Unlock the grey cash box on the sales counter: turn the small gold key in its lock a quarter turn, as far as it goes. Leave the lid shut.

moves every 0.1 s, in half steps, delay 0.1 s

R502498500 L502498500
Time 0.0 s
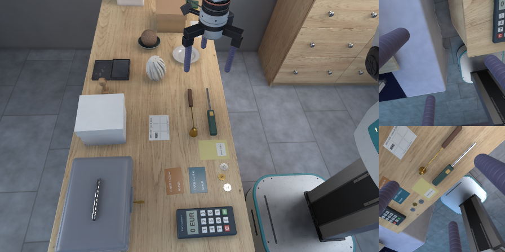C556 R521622384500600500493500600116e615528388 L529625233500600500493500600116e622530249

R500504486499500504500
R494512463498500510500
R488522435499500518500
R483530414500500524500
R479536401498500528500
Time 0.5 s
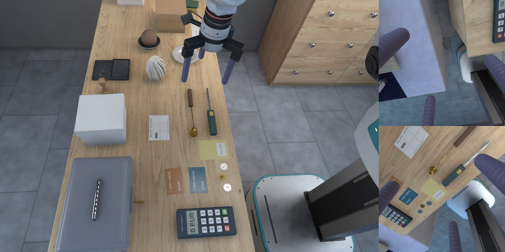C556 R518626374491600499493500600116e616527384 L529625233500600500493500600116e622530249

R477538401498500528500
R483530430499500520500e495506465
R493514470498500510500e488504512
Re485502544
R503498505e484504552
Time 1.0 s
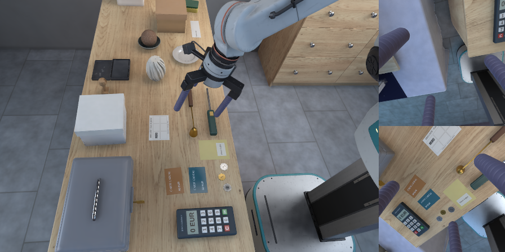C556 R514633355474597499493499600116e617527375 L529625233500600500493500600116e622530249

Re482506550
Re480508549 L504498501
R502498500e480510549
Re480514549
Re478516549
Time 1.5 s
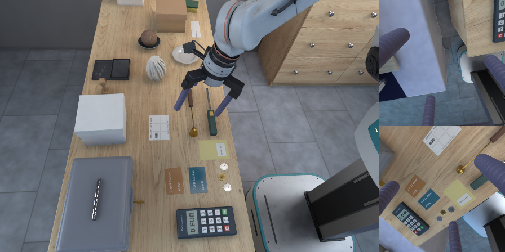C556 R514633356474597498493500600116e614528389 L529625233500600500493500600116e622530249

Re478516547
Re478518547
Re476522547
Re476526547
Re476528547
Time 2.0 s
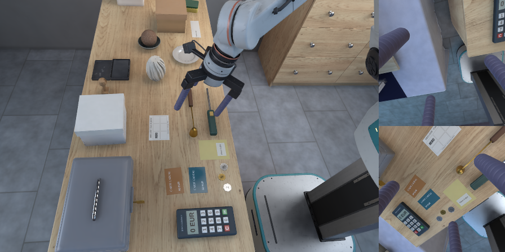C556 R514633356474597498493500600116e610532402 L529625233500600500493500600116e622530249

Re475530545
Re475532545
Re475534543
Re473538540
Re473540540
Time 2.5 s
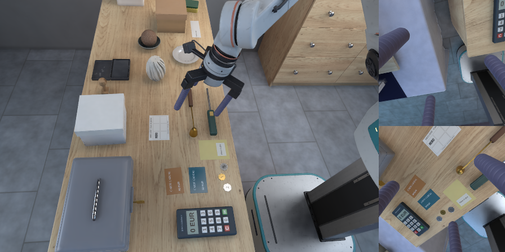C556 R514633356474597498493500600116e605540415 L529625233500600500493500600116e622530249

Re474542538
Re474542534
Re475544532
Re475546530
R501500496500500502460e474546524
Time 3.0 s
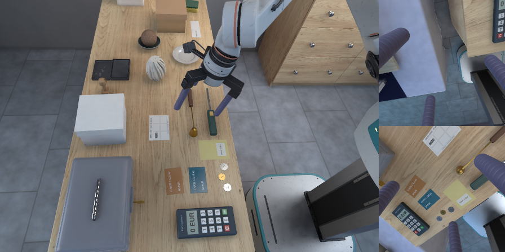C556 R514633356474597498493500600116e599550425 L529625233500600500493500600116e622530249

R490516464498500512460e470530495
R477534426499500522460e464510458
R471544404500500526460e460500433
R469546402498498528460e461502425
R466548408497498530460e464506421
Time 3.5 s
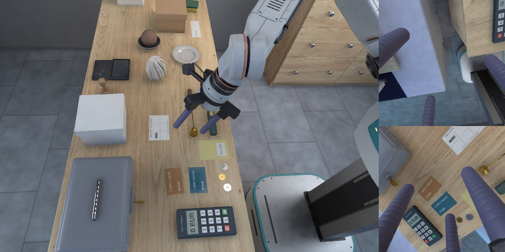C556 R508641340459591498494500600075e591556421 L529625233500600500493500600116e622530249

R466550411497500530460e463510415
R463554413497500530483e462516409
R459554416497498530500e462526407
R456556420497498530500e464536407
R456556422497498530500e466546408
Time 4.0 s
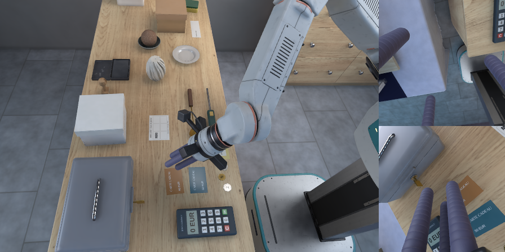C556 R497656317437578496493499600023e581559398 L529625233500600500493500600116e622530249

R460552433496500526500e469552418
R466544446497500522500e474552433
R473532463499498518500
R483522477500498514500
R491510491
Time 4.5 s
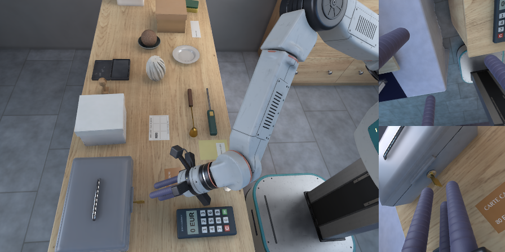C556 R487668302423564495493499600023e574571378 L529625233500600500493500600116e622530249

hold
hold
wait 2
R502498500
R494502499
R480514497
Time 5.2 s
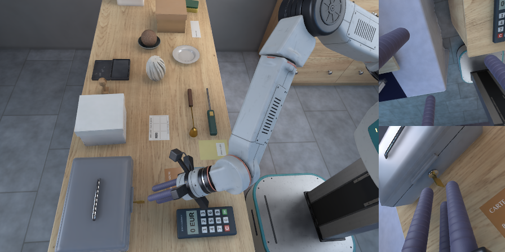C556 R487669300422562495493500600023e574572376 L529625233500600500493500600116e622530249

R468524495
R466524497
R472522498
R480514501
R490508500
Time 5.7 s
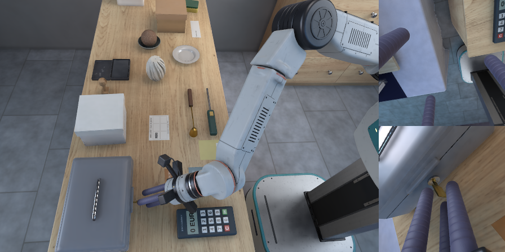C556 R479675299422562495493500600023e572580372 L529625233500600500493500600116e622530249

R496500501
hold
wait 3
R504498503
R506496503
hold
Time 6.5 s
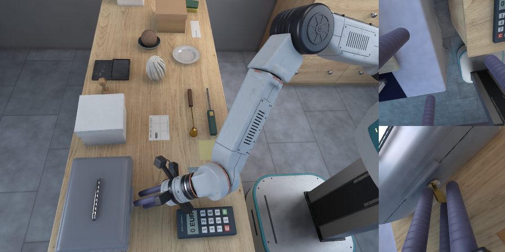C556 R477676299422562495493500600023e571581372 L529625233500600500493500600116e622530249

hold
R502498502
hold
R502498502500500500486
R502498502
R500498502
hold
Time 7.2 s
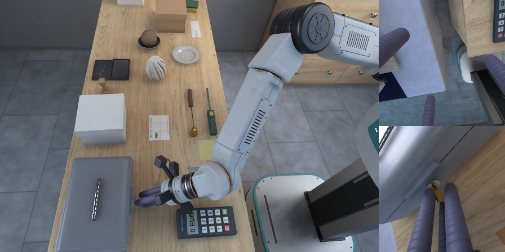C556 R477676299422562495493500600009e571581372 L529625233500600500493500600116e622530249

R500500502496502499500
R502500502486506498500
R502498502476508496500e490516523
R504498501471510493500
R504500501467512493497
